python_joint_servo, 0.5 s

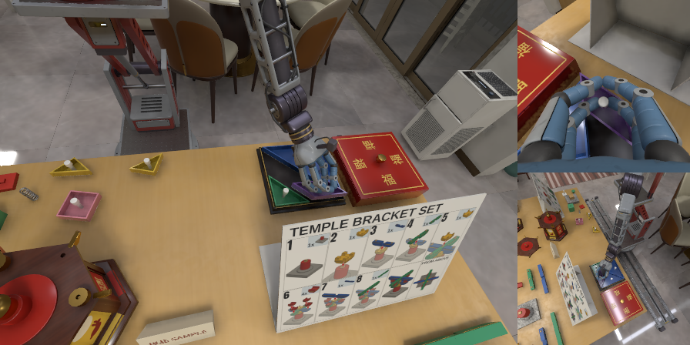R joints -50 78 75 30 -25 72, 692 584 82, 63 42 -65, 56 -83 1, 0, tips 18 -8 146, 18 5 146, -18 12 146, -18 -13 146. Torso joints 612. Base. Camera 955 274 623, -51 21 -83, 21 97 11
arm.servo_j([-0.866, 1.357, 1.318, 0.527, -0.428, 1.253])
arm.gripper.move(0.000)
arm.move_thumb(0.018, -0.008, 0.146)
arm.move_index(0.018, 0.005, 0.146)
arm.move_middle(-0.018, 0.012, 0.146)
arm.move_ring(-0.018, -0.013, 0.146)
torso.move(0.612)
base.move(0.000, 0.000, 0.000)

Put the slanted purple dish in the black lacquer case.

arm.servo_j([-0.867, 1.384, 1.296, 0.526, -0.433, 1.255])
arm.move_thumb(0.018, -0.006, 0.145)
arm.move_index(0.018, 0.002, 0.144)
arm.move_middle(-0.018, 0.005, 0.144)
arm.move_ring(-0.018, -0.007, 0.145)
